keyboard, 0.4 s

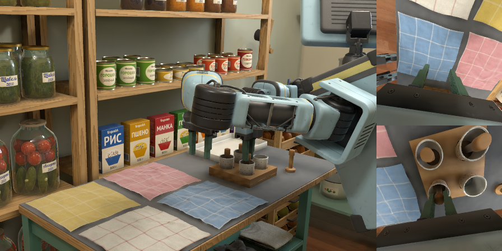R 223 482 1461, 0 100 -1, 65 1 76, 21. L 47 420 1297, -1 100 1, -75 -1 66, 49. Base. Camera 575, 1 25 97, 100 -3 0

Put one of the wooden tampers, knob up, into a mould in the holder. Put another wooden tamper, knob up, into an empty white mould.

R> f2 x2
